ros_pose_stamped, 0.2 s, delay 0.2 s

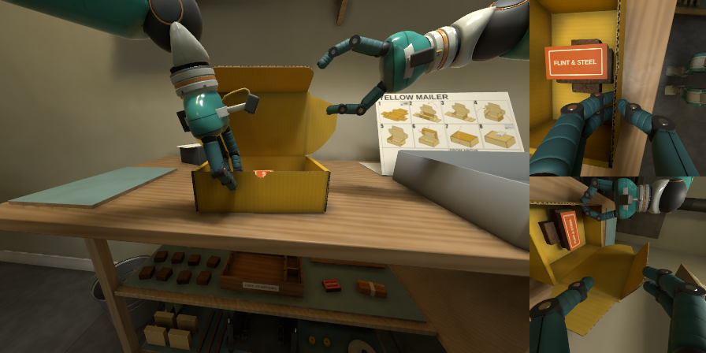R 578 -130 235, 28 92 -28, -13 32 94, 69, tips 0 -43 146, 12 42 147, -12 44 147. L 499 60 67, 14 -24 -96, -99 0 -15, 0, tips 0 6 144, 12 -8 146, -12 -8 146. Base. Head 0 17. Camera 196 0 170, 96 0 -30, 0 -100 0
right_pose: {position: {x: 0.5778, y: -0.1295, z: 0.2347}, orientation: {x: 0.027, y: 0.798, z: 0.582, w: 0.153}}
right_gripper: {position: 0.0687}
right_thumb: {thumb_x: 0.0000, thumb_y: -0.0426, thumb_z: 0.1457}
right_index: {index_x: 0.0115, index_y: 0.0422, index_z: 0.1469}
right_middle: {middle_x: -0.0115, middle_y: 0.0442, middle_z: 0.1470}
left_pose: {position: {x: 0.4992, y: 0.0597, z: 0.0669}, orientation: {x: 0.693, y: -0.707, z: 0.136, w: 0.033}}
left_gripper: {position: 0.0000}
left_thumb: {thumb_x: 0.0000, thumb_y: 0.0064, thumb_z: 0.1442}
left_index: {index_x: 0.0115, index_y: -0.0084, index_z: 0.1465}
left_middle: {middle_x: -0.0115, middle_y: -0.0077, middle_z: 0.1461}
base: {forward: 0.0000, left: 0.0000, turn_left: 0.000}
head: {pan: -0.002, tilt: 0.300}

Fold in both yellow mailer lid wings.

right_pose: {position: {x: 0.5681, y: -0.2106, z: 0.2450}, orientation: {x: 0.094, y: 0.802, z: 0.576, w: 0.127}}
right_gripper: {position: 0.0392}
right_thumb: {thumb_x: 0.0000, thumb_y: -0.0263, thumb_z: 0.1458}
right_index: {index_x: 0.0115, index_y: 0.0261, index_z: 0.1470}
right_middle: {middle_x: -0.0115, middle_y: 0.0287, middle_z: 0.1471}
left_pose: {position: {x: 0.4989, y: 0.0594, z: 0.0846}, orientation: {x: 0.693, y: -0.708, z: 0.136, w: 0.033}}
left_gripper: {position: 0.0067}
left_thumb: {thumb_x: 0.0000, thumb_y: 0.0114, thumb_z: 0.1437}
left_index: {index_x: 0.0115, index_y: -0.0142, index_z: 0.1460}
left_middle: {middle_x: -0.0115, middle_y: -0.0134, middle_z: 0.1455}
base: {forward: 0.0001, left: 0.0001, turn_left: 0.000}
